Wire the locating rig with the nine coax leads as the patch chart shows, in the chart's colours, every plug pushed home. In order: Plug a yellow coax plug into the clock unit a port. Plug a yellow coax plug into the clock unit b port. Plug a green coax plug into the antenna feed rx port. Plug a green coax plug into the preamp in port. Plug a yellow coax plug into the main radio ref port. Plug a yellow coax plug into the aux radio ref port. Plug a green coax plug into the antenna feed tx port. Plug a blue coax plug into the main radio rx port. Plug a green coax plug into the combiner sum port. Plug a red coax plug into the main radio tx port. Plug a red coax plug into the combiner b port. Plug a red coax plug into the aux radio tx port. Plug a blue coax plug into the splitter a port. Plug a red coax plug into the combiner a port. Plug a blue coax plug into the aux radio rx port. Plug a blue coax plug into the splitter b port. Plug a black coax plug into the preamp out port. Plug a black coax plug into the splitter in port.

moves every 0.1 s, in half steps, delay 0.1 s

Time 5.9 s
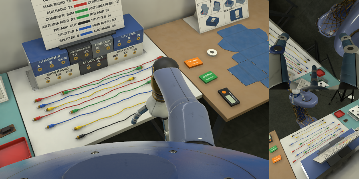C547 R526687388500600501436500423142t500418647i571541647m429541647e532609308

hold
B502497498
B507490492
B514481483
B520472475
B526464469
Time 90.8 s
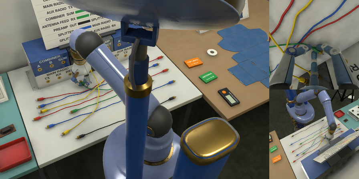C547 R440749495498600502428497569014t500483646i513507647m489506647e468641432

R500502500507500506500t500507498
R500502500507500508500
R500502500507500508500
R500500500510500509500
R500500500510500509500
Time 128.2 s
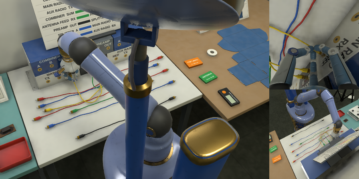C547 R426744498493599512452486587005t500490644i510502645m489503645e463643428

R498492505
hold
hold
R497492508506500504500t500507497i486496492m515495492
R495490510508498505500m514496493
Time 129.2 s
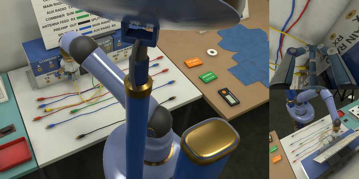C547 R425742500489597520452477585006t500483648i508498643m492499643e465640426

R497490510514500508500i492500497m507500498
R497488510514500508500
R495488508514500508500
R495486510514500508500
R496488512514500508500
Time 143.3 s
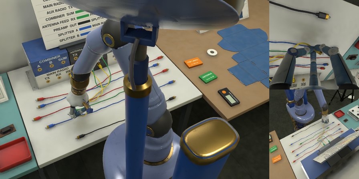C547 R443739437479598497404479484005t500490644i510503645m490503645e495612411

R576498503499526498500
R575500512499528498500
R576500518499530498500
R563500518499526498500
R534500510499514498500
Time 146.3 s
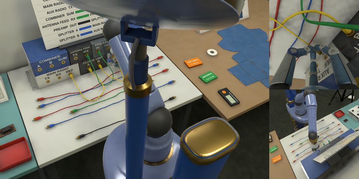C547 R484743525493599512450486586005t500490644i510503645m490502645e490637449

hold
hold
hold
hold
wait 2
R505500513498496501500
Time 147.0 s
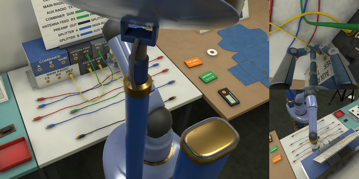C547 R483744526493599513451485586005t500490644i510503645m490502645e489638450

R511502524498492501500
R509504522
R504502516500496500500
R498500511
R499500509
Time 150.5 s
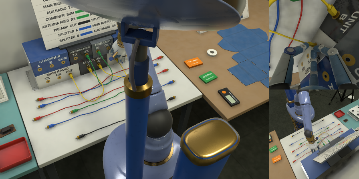C547 R482737535477589539456455578011t500474650i507502644m494502644e502630449

Rt500516494
hold
Ri497500499m502500499
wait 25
R498494501t500516494i498501499m501501499
R505486490504502500500t500512496i502503501m497503501
R512476480503508501500t500507497i508506502m491506502
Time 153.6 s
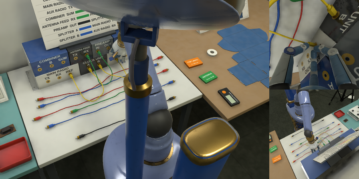C547 R482736534478589540456454577005t500485646i508504644m493503644e503628447

R517472472500514500500t500495500i510507502m489507502
R523474470495522498500t500494501m491505502
R524480469492532495500
R529486469490536495500
R533490468490538497500
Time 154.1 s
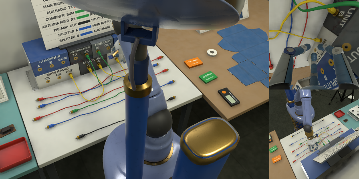C547 R488730527487591540471458586025t500480647i517510646m482510646e499624440

R536492471490538497500
R534494472489538498500
R534496472489538498500e463508482
R537498473489538498500
R537500473489536500500
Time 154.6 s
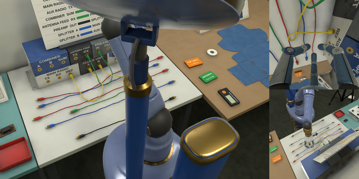C547 R498729519500594533503467594025t500479647i518511646m482510647e491623433

R539502474489536500500
R539502474489538500500
R537502475490538502500
R540504476491538504500
R540506476491536504500
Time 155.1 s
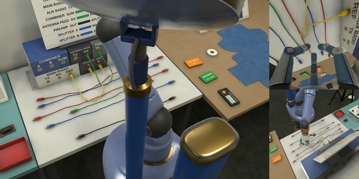C547 R509730512508597522536476590025t500479647i518511646m482510647e487625432

R538506477491536504500
R538506477491538505500
R540508476491538505500
R540512476491536505500
R539514478492536507500e504512522
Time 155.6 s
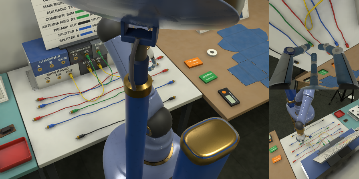C547 R520732505509599511566486574025t500479647i518511646m482510647e487626435

R539514478493536509500e507512523
R533518481495534508500
R528520485494532507500
R520516490495522504500
R511512496497514503500
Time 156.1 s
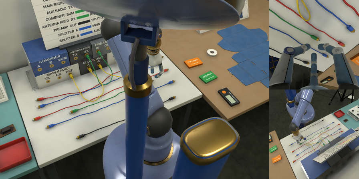C547 R528737500504600502586495550025t500479647i518511646m482510647e489629441

R505506496
hold
hold
hold
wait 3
R488520507500498500500
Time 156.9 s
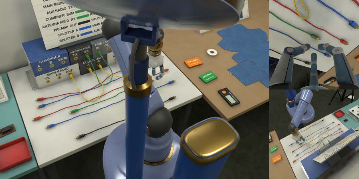C547 R529738499503600501589496546025t500479647i518511646m482510647e490630442

R475538514500496500500
R475544514502494499500
R482538509
R491530504500498500500
R496522501
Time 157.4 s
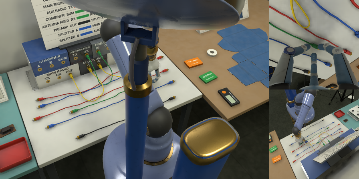C547 R524747502503600502587496549025t500479647i518511646m482510647e488635446

R498516501
R500508500
hold
hold
R500504500t500503500i498498500m503499500
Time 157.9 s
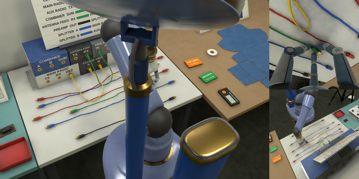C547 R524750502503600501587497550025t500480646i518511646m482510647e488637448

R497504499t500505500i496497500m504498500
R497504499m505498500
Rt500504500i496498500m505498500
R500504500t500499500i496498500m505498500
Rt500501500i499500500m501499500
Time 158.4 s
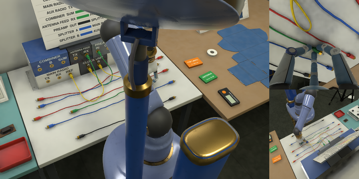C547 R523750502503600501587497550016t500484647i514508647m487508647e488637447

Rt500506498i493496496m507496496
Ri492496496m508495496
R501504502503500497500m507496496
R503502501506500493500
R501502502505500492500
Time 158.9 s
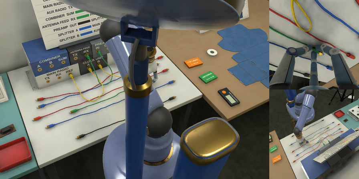C547 R523750502504600503587495550012t500485646i512506646m489505646e487637447

R501502502505500490500
R503500501506500489500
R503500501506500489500t500505498
R500500500506500489500t500505498m506498498
R500500500505500490500t500506498i493497497m507497497
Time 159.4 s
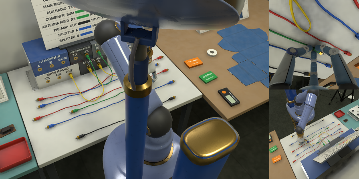C547 R523749502513599508586484549009t500486646i511506646m489505645e482637443

R500500500505500490500t500506497i492496496m508497496
R500498500t500506497i491495495m510496495
R500496500503500497500t500506497i490495494m511495494
R500496500t500504498i488495493m512495493
R500492500t500505498i487494493m513495493
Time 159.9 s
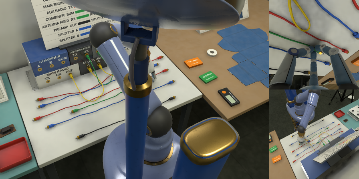C547 R523749502518598511585479549005t500491644i511504645m490504645e479637441

R500486500t500506497i486494492m514494492
R495474498500496500500t500507496m515494491
R488462496498490501500i485494491
R473454491498478501500e498472462
R456450487498468501500
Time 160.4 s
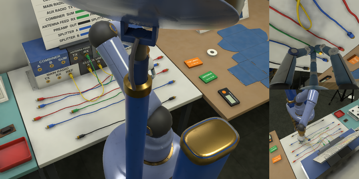C547 R521742501517598512582479553005t500491644i511504645m490503645e479634437

R440458483496464501500
R429468483497464503500
R424474482497464503500
R424476480496464501500
R424476482496464501500
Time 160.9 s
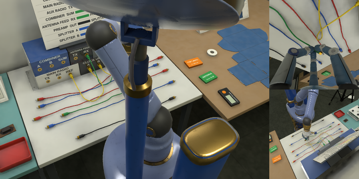C547 R503732496511598514560482578005t500491644i510504645m490503645e480625424

R425474484496464501500
R424474487496462501500
R424476487496462501500e498490473
R423474489496464501500
R423474489496464501500
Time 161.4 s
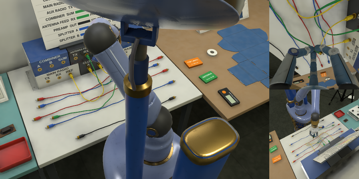C547 R482726492505599515529484594005t500491644i510504645m490503645e480621415

R424474493496464501500
R423476496496464501500
R421476496496462501500
R422476498496462501500
R422484504496464501500
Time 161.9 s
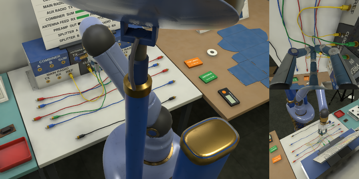C547 R459718490500599512492488599004t500491644i510504645m490503645e479620412

R422494509496464501500
R425508516496464501500e469532525
R429518521498464501500
R440520528498468501500
R454518531498474501500
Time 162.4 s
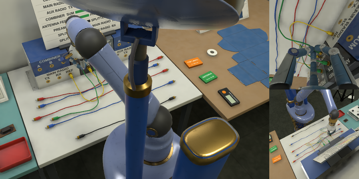C547 R439720494497600509460491591004t500491644i510504645m490503645e471629419

R470514529498482501500
R483508522500488500500
R494502511501492502500
hold
hold
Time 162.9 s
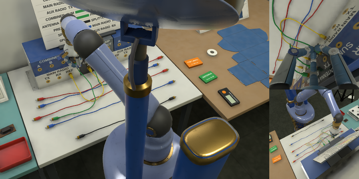C547 R435722498496600508450491586004t500491644i510504645m490503645e470633424

R501500502
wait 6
R500498500
hold
hold
hold
R509500512497500499500
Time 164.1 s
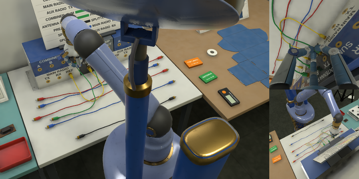C547 R435722499496600508450491586004t500491644i510504645m490503645e470633424

R515500522497498497500
R511500522
R501500514
R497500510
R497500508
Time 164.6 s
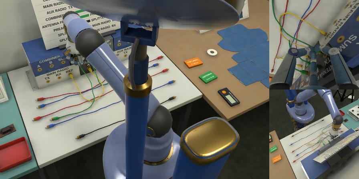C547 R437722503497600506450493586004t500491644i510504645m490503645e470636428

R498496505501500502500
R497492503
R498492505503500503500
R498494505505500502500
R498494505
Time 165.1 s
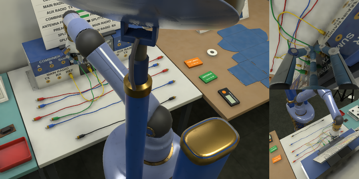C547 R436721504496600507450492586005t500491644i511503645m490502645e470636429

hold
hold
R498494505508500505500
R497492508514500509500t500507497i486496493m514496493
R495490510517502511500t500507497i487497493m513497493
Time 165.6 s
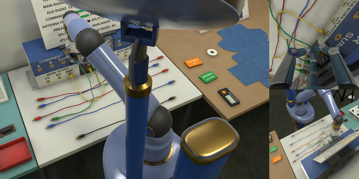C547 R436721504495599509450489586005t500490644i511502645m490501645e470635428

R494490513516502509500
R494488513518502508500
R494492511516502509500i489500495m510500495
R495492510514500509500i491500497m507500498
R497488508514500508500m506500498
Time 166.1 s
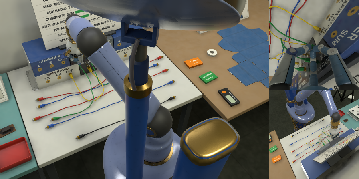C547 R435719506487596523452473584004t500481648i507500643m495499642e473629422

R497488508514500508500
R495488508514500508500
R495488510514500508500
R494488511516500507500
R494492513514500508500
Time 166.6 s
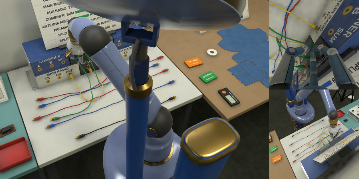C547 R435717506482593531454464581005t500480649i507500643m495499643e475625419

R494494513511502506500t500516493i494500496m505500497
R493494516510502505500t500510496i499503500m500503500
R492496518510500505500
R492498518t500513495
R494498517506500504500t500516494
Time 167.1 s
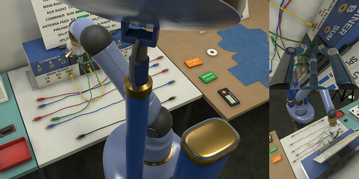C547 R434715507478590539455456578009t500476650i507502644m494502643e477623417

Ri498500499
hold
Rm502500500
Rm503500500
Rm503500499
Ri497500499
Ri497500499
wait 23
R501494504m502500499
